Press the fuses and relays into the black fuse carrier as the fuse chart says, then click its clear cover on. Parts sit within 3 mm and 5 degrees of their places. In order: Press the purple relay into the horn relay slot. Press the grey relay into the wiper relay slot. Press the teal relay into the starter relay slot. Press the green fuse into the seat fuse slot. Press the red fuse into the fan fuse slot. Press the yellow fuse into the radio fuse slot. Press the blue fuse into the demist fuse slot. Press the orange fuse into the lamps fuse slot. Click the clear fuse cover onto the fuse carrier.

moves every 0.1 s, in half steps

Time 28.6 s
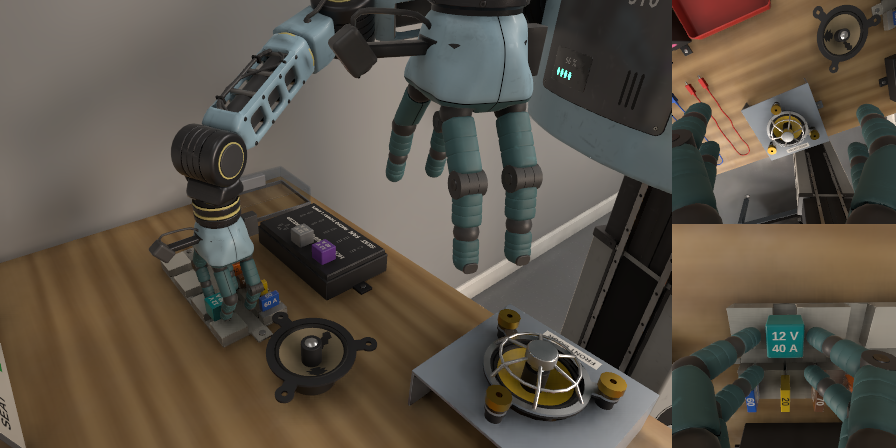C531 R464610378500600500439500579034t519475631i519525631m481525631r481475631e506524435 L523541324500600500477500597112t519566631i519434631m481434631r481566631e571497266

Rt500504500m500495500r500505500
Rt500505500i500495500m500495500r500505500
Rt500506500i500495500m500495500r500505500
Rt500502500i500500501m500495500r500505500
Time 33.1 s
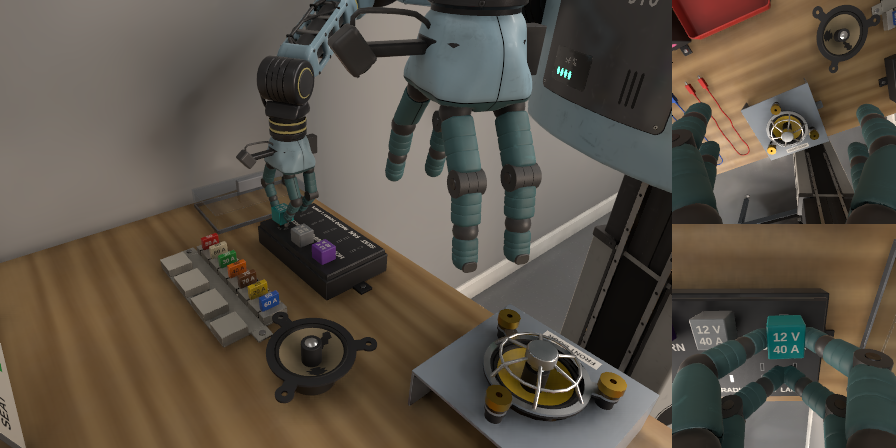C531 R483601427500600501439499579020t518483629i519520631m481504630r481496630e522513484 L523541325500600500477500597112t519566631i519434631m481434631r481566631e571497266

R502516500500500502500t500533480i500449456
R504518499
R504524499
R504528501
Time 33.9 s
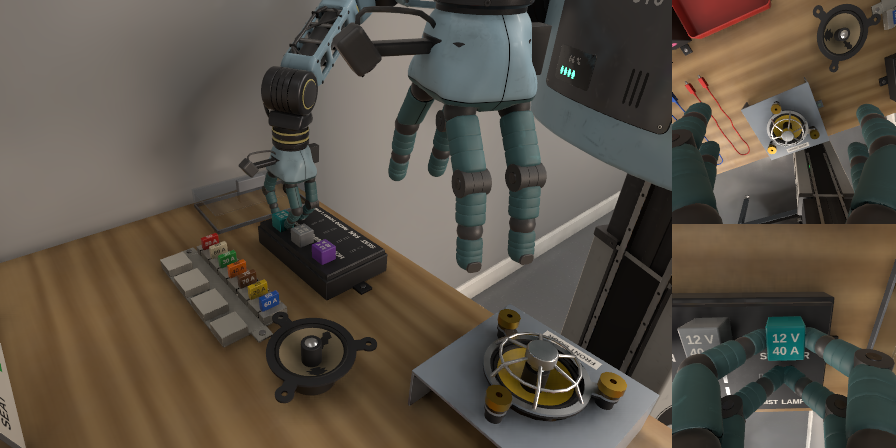C531 R483604426497600501439498579020t518483629i519519630m481504630r481496630e521514483 L523541324500600500477500597112t519566631i519434631m481434631r481566631e571497266

R502510501
R500494502
R500492502
hold
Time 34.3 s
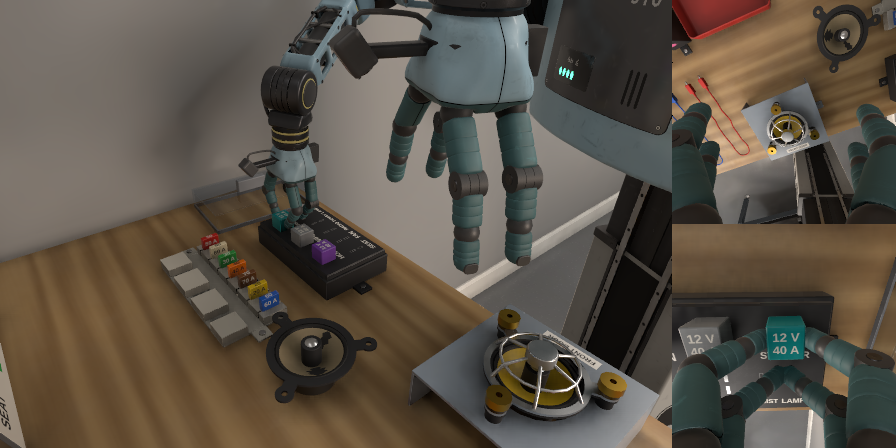C531 R484604426498600501439498579020t518483629i519520630m481504630r481496630e521514483 L523541324500600500477500597112t519566631i519434631m481434631r481566631e571497266

R502494501
hold
hold
hold
Rt500519491i500469485m500473481r500527481
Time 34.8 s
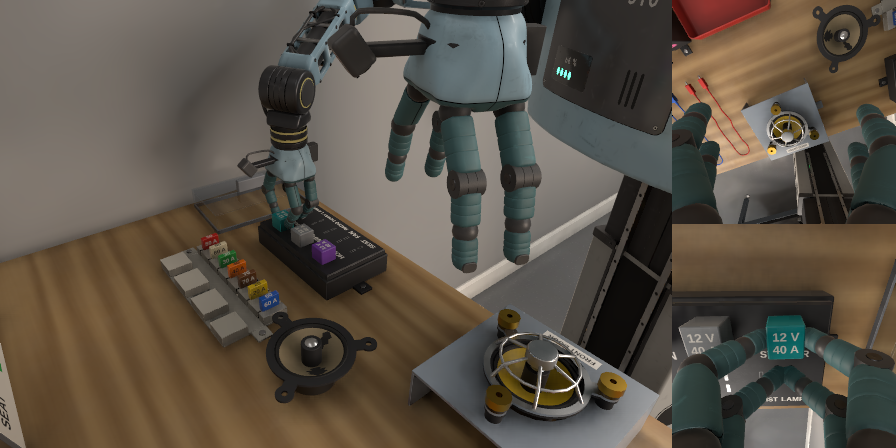C531 R483604426499600501439498579021t518483629i519520630m481505630r481495630e521514483 L523541325500600500477500597112t519566631i519434631m481434631r481566631e571497266

R502498501t499500500i500500499m500499500r500499500
R502502501t500498500i500502500m500502500r500498500
R502504500t500496500i500504500m500504500r500496500
R502508500t501491500i500509500m500515500r500487500
R502506500t501489501i500510500m500518500r500483500
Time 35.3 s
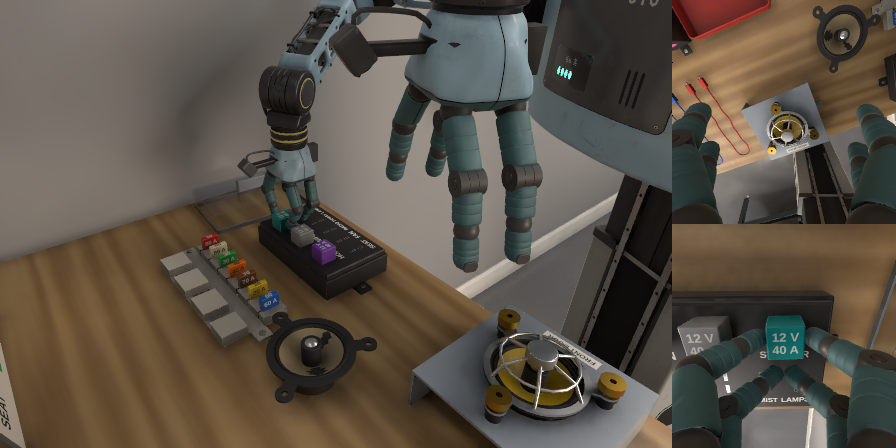C531 R483604426499600501439498579030t518478630i519524631m481510630r481490630e521514483 L523541325500600500477500597112t519566631i519434631m481434631r481566631e571497266

R502496500t500493501i500505500r500484500
R502480500t500501501i500498500m500510500r500490500
R497460495e500482498
R484446485
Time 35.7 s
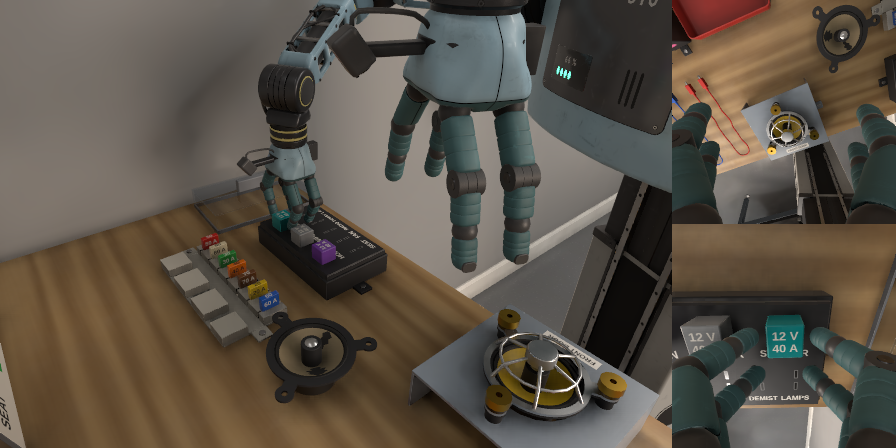C531 R483602426499600501439499579038t518473631i519528631m481525631r481475631e521514484 L523541325500600500477500597112t519566631i519434631m481434631r481566631e571497266

R461448464t500501500
R435460441
R417478425500500498500
R409492418
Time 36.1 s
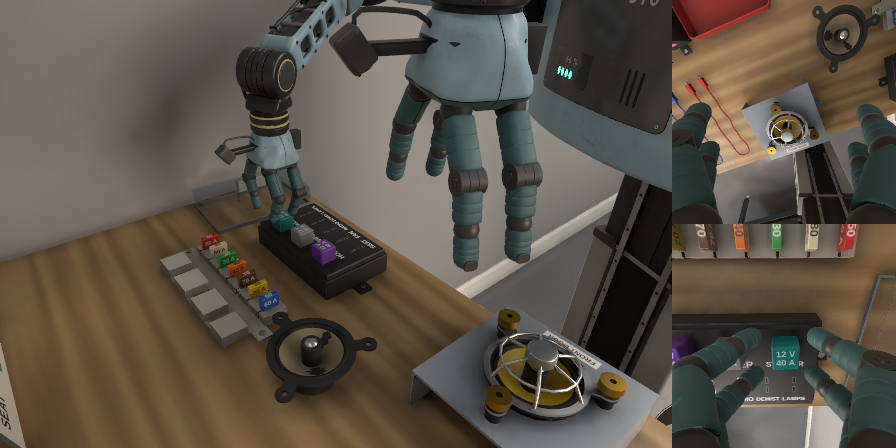C531 R475596419499600501439499579036t518474631i519526631m481526631r481474631e516511477 L523541325500600499477500597112t519566631i519434631m481434631r481566631e571497266

R419508426e451512403
R437522439498500500500
R458530458
R476532477
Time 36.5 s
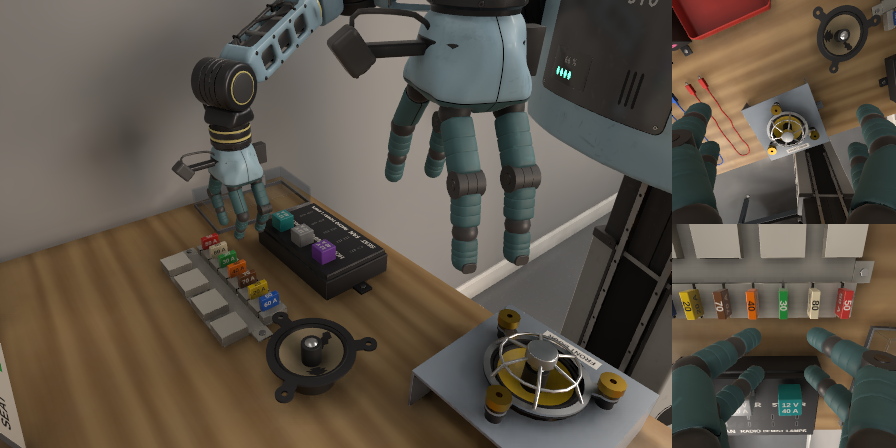C531 R464598409501600501439500579036t518474631i519526631m481526631r481474631e510514463 L523541324500600500477500597112t519566631i519434631m481434631r481566631e571497266

R487524489
hold
hold
R502502501
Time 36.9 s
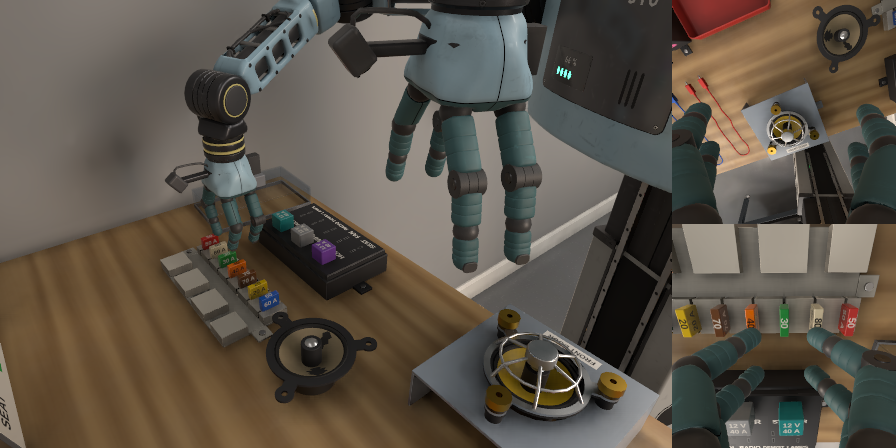C531 R462601408500600500439500579036t518474631i519526631m481526631r481474631e509516461 L523541325500600500477500597112t519566631i519434631m481434631r481566631e571497266

hold
hold
hold
hold
R502504500498502500500t500511500i500489500m500489500r500511500
